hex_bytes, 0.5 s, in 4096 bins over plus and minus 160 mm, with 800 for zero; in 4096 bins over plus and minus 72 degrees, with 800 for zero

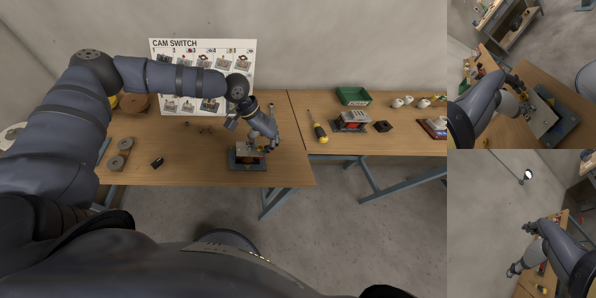R 505 66 121, -20 4 98, 98 0 20, 96, tips 15 -12 123, 21 106 124, 4 106 125, -13 107 122, -28 104 102. L 125 447 310, 0 100 0, -95 0 32, 28, tips 15 -25 124, 24 -68 125, 6 -68 125, -10 -41 62, -22 -40 56. Head 14 56. Camera 1394, 0 83 56, 100 0 0

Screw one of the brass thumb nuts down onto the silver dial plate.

8008007FF8008008000008008008008008008008008008008008008008008008008157F380C7F48053DFB3F8108027FD80080080080080080080180C81B7FA80A816800800
